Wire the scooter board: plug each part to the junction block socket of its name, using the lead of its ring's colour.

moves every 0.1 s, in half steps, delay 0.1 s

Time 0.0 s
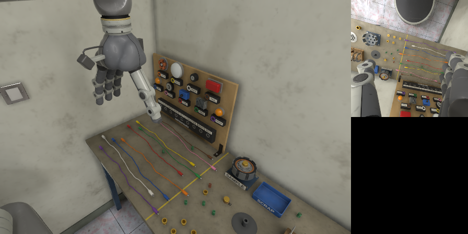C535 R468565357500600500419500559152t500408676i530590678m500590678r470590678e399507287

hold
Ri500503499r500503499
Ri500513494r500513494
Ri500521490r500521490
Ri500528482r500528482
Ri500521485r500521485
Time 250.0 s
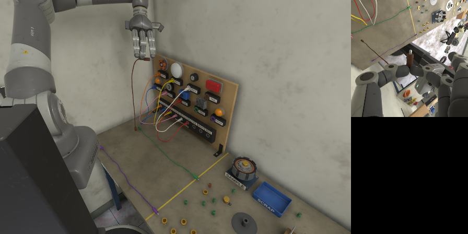C535 R463567454502586449528450418000t500487658i530595676m500510660r470594677e386514425

Rt500504497i500499501m500495498
Ri500501500m500497498r500501499
Rr500502499
R491502502i500502499
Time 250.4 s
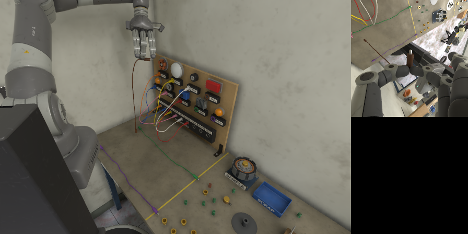C535 R463567454502586449528450418000t500487658i530595676m500510660r470595676e387514425

R455512516506496500500i500502499r500502499
R419522529513492499500
R402532528516490497500e417504469
R411546520516490497500e411514469
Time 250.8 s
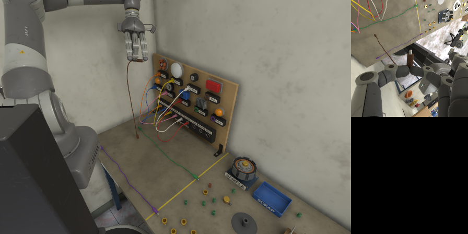C535 R451571458504589454532455416000t500487657i530597675m500511660r470597675e379513422

R429566507517490498500t500503498m500496499e413524471
R449582494519490497500
R474592480520490496500t500504497i500499500m500494498r500499500
R496594469520490496500t500505497m500493497r500499501
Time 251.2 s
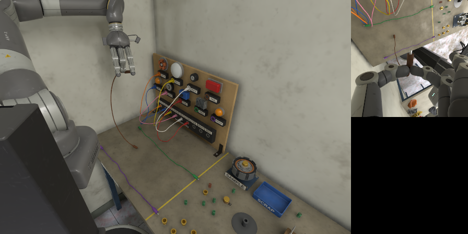C535 R436589458510595469538468413000t500487657i530597675m500511660r470597675e356520414

R518592463522488494500t500506496i500498501m500492496r500499501
R531590462523488493500m500491496r500499501e452552491
R536588463523488493500t500507495m500490494e463552498
R539588466522488491500r500499500e473548503
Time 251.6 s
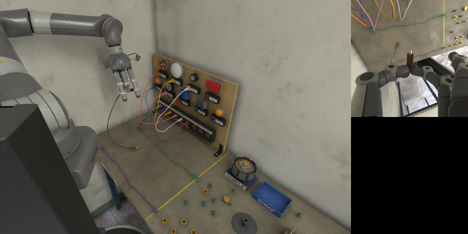C535 R441608451515598485544479413000t500487657i530595676m500510661r470596676e347528412

R544588469522488491500e484542509
R549588470523488490500m500490495e495538515
R550588475523488490500e508536525
R552586478522488491500e522538537
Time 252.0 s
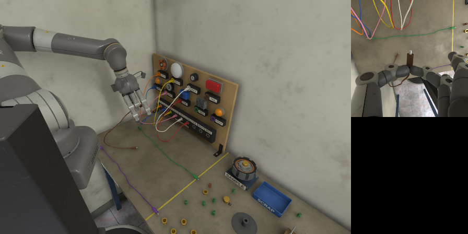C535 R451627445522598503551491415000t500487657i530595676m500510660r470595676e344537414

R555586481520490493500e534544547
R558586484519492491500
R560586490517492493500t500507497m500488493
R561584494516492494500
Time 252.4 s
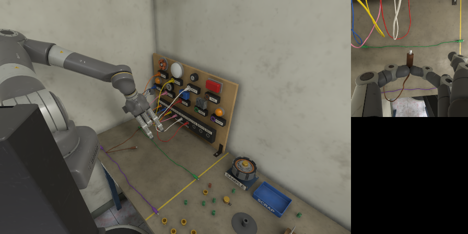C535 R464646441527595519557500418000t500488657i530595676m500510660r470595676e351547424

R564584497514494495500e570574558
R565582501513494497500
R569580508510496496500
R573576516509498498500
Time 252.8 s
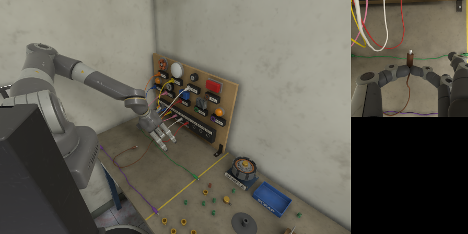C535 R481666441530591529562505421000t500488658i530595676m500510661r470595676e371565439

R578568527507498499500
R578556540
R573534550
R567516558
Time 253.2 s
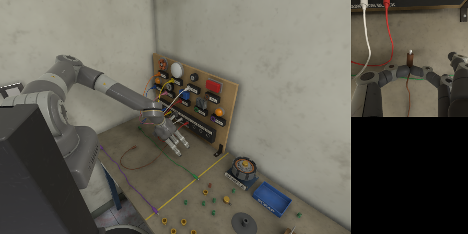C535 R496677447530590532562507422000t500488658i530595676m500510661r470595676e384575444

R564508561
R562508558
R554506551
R544504541
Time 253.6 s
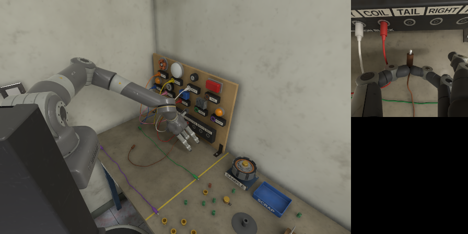C535 R510680460530590532562507422000t500488658i530595676m500510661r470595676e397578446

R531502529
R522502518t500506497m500490494r500499500
R511500509t500505497m500491494
Rt500503498m500494496
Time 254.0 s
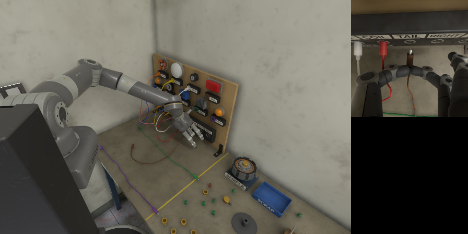C535 R516680466530590532562507422000t500488658i530595676m500510661r470594676e404580446

Ri500501500r500502500
R499500501i500502499r500503499
hold
hold
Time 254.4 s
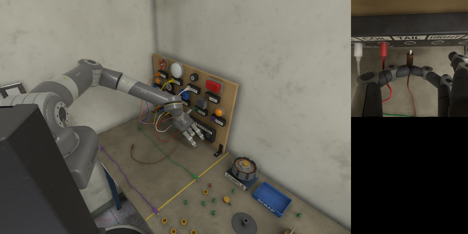C535 R516680466530590532562507422000t500488658i530596676m500510661r470596676e405580446

hold
R505502506501500499500
R509506510
R509506510
R508502509
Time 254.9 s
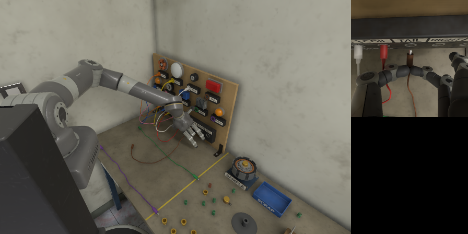C535 R518681467530590533562507422000t500488658i530597675m500510661r470597675e406581446

R507498507
R507498505t500504498m500493496
R504500504i500499500m500492495r500499500
R504500504t500505497m500490495r500499501
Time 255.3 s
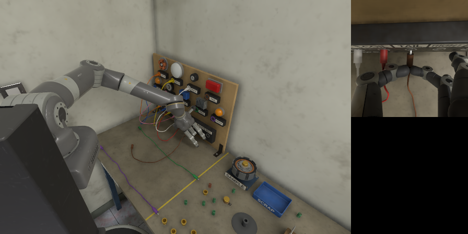C535 R519681469530590533562507422000t500488658i530597675m500510661r470597675e407581446

R503496503500502497500t500506497i500499501m500489494r500499501
R501492501t500507496m500488493
R500488500500500497500i500499501r500499500
R500486500503500497500r500499500
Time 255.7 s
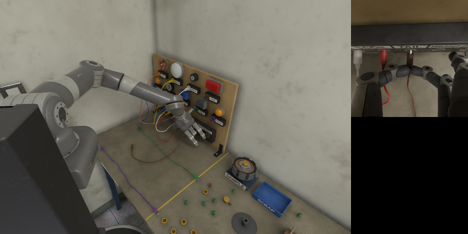C535 R519681469531589533562507422000t500488658i530596676m500510661r470596676e406581446

R503486500503502497500
R503484500503502497500
R503484500503500495500
R506484500
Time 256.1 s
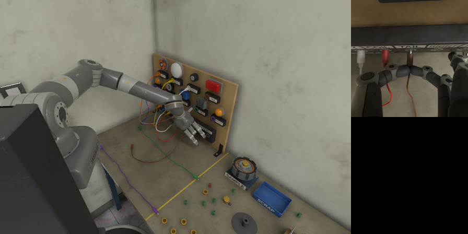C535 R519678468533588534562507422000t500488658i530595676m500511661r470595676e405580446

R510488505
R512492508
R514496509
R515496511
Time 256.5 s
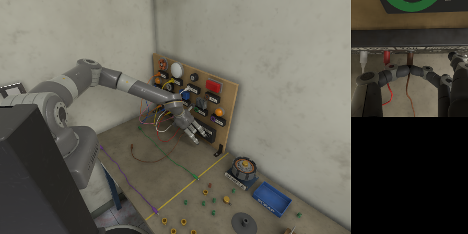C535 R519677469534588534563506422000t500488658i530595676m500511661r470595676e404580446

R515496511
R516496512
R518496514
R522496516503500497500
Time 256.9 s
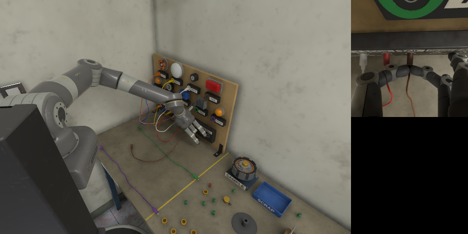C535 R520677469534588534562506422000t500488658i530595676m500511661r470595676e405580446

hold
hold
R515494511t500506496i500503498m500488493r500503499
R505494503t500502498i500508496m500495496r500514493
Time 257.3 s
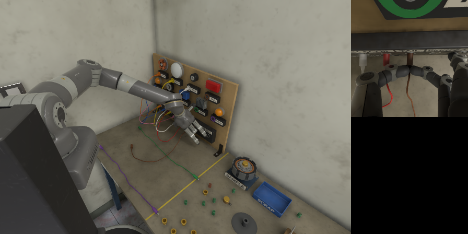C535 R520677469534587534562506422000t500487658i530595677m500511661r470595676e405580446

R492492494t500497500i500519490m500502499r500517491
R477488483t500495500i500526483m500505499r500521487
R454488472t500494500i500522485m500506500r500516489e458492497
R438486469t500496501m500504501r500513490e442488495
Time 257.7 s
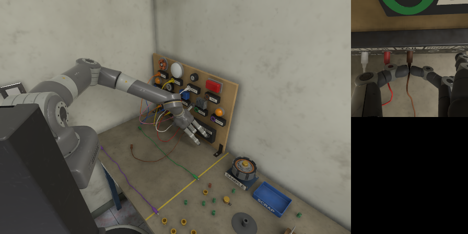C535 R518675468535587535562507422003t500486657i530612667m500512659r470611668e402579446

R428484470t500498500i500508493r500508493e434482492
R426484467t500501500i500503497e431478489
R424486463t500503499i500499500m500497498r500501499e431478486
R430484457499500501500t500502500i500500499m500497500r500502498e437480483
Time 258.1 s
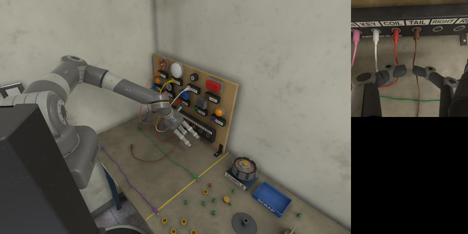C535 R501671459535587535562507422011t500482658i530624657m500516660r470623659e383574443

R455468446497502503500t500502499i500499501m500496498r500501499
R486456435494504502500t500504498i500496503m500493497r500498502
R526466429487508503500t500499500i500501499m500500501r500503497
R554478431480512504500t500500501
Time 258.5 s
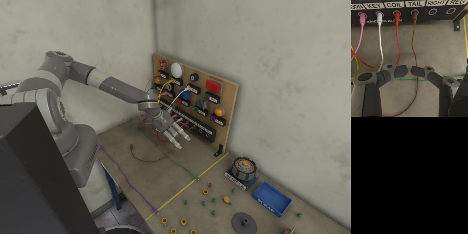C535 R493665448535588533561505421004t500485657i530623658m500512659r470621660e378569442

R573492438474516507500i500504497
R583500443471518507500r500505496
R583504446471516507500m500501500e581526513
R581506447471516507500r500503497e583530509
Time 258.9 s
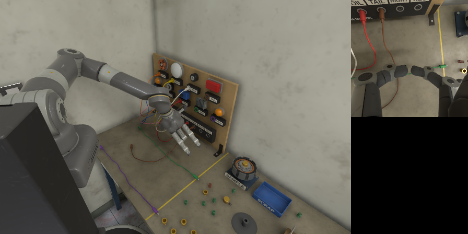C535 R509663433534594510550491414006t500484658i530625656m500513660r470623658e396571446

R583506446474514507500e588530505
R583508443477510507500e594530500
R579512438484504506500e597526495
R575512437490500506500e593520490
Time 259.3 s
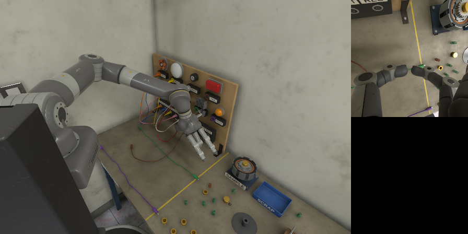C535 R527665420528595490544478413006t500484658i530625657m500514660r470625657e417577446

R571510432496494504500e589516486
R567512428500490503500e589514480
R564516425504486502500e592510474
R563518426507484502500e593510469
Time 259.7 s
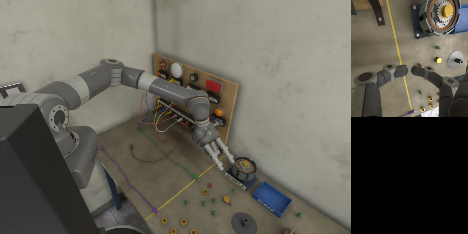C535 R541667406525596488548477415006t500484658i530625657m500514660r470625657e432579444

R563522426510484502500
R562528429510482502500t500496500m500504500
R561538433510482499500t500494500m500506500
R560548444510486499500
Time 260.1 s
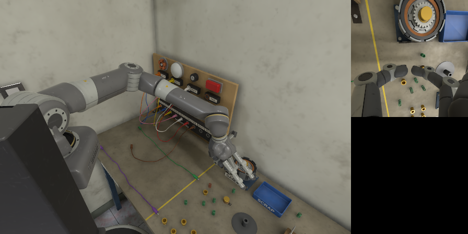C535 R556672390523597497559483421007t500484658i530625657m500514660r470625657e454581435

R550556463509490498500
R538560482506494498500
R523550496504496499500
R513536502
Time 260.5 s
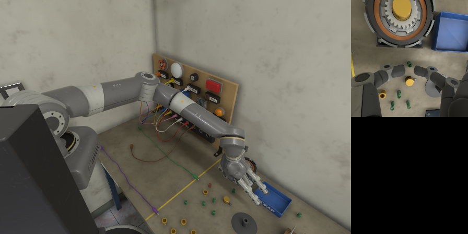C535 R567684382523597505566488426017t500479658i530625657m500519660r470625657e469587424

R505518503
hold
hold
hold
